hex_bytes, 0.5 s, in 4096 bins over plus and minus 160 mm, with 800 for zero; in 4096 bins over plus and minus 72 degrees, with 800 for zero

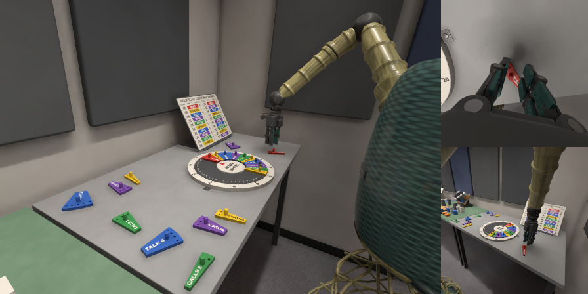R 305 361 1163, 0 100 -1, 83 1 56, 28. Camera 417, 2 33 94, 100 -5 0

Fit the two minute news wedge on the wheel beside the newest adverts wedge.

7C67EE846800800800BED
